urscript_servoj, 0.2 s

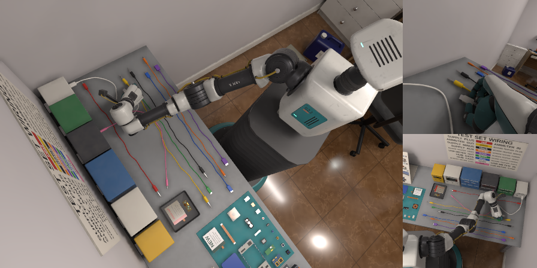R joints 33 32 39 -13 -107 157, 308 -648 2, -12 -43 -90, -99 -6 16, 5, tips 17 33 106, 18 61 108, 7 43 75, -10 41 66, -21 39 60. Torso joints 335. Base. Camera 638 -206 1118, -34 -5 -94, -61 77 18
servoj([0.5711, 0.5666, 0.6824, -0.2298, -1.8604, 2.7380])
rq_move(242)
set_thumb([0.017, 0.033, 0.106])
set_index([0.018, 0.061, 0.108])
set_middle([0.007, 0.043, 0.075])
set_ring([-0.010, 0.041, 0.066])
set_little([-0.021, 0.039, 0.060])
set_torso([0.335])
set_base([0.000, 0.000, 0.0000])

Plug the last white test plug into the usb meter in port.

servoj([0.5364, 0.5793, 0.7491, -0.1763, -1.8605, 2.7585])
set_thumb([0.017, 0.032, 0.106])
set_middle([0.007, 0.043, 0.074])
set_ring([-0.010, 0.041, 0.065])
set_little([-0.021, 0.039, 0.059])
set_base([0.000, 0.000, -0.0003])
